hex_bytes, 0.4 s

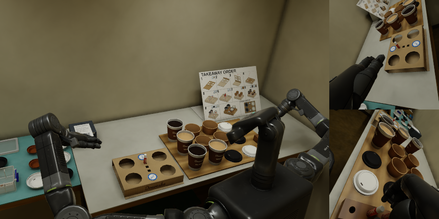R 597 829 1221, 0 100 0, -99 0 -16, 19, tips 15 23 124, 15 70 126, 7 43 74, -10 40 66, -21 39 60. L -257 712 799, 0 100 0, -53 0 -85, 30, tips 56 -104 75, 26 -143 96, 4 -153 102, -18 -145 97, -40 -123 85. Base. Camera 933, 4 51 86, 100 -7 0

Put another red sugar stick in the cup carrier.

800802839800800800D017FF8148008017E7800800800800800800800800800800800800800800800800B20800800800800800800800800800800800800800800800800800800
